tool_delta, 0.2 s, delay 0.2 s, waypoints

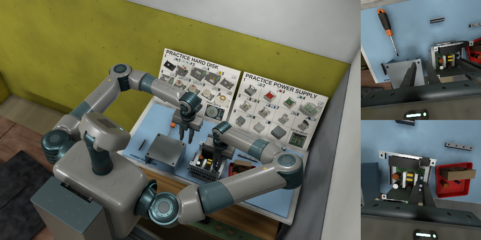R 222 1419 874, 2 100 -1, 92 -2 -40, 11. L 77 1354 976, 0 100 0, 92 0 -40, 32. Base. Camera 1496, 3 78 63, 100 -4 0

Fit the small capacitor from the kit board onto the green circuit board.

R500499514500500500497 L499499500500500499500 B500500500
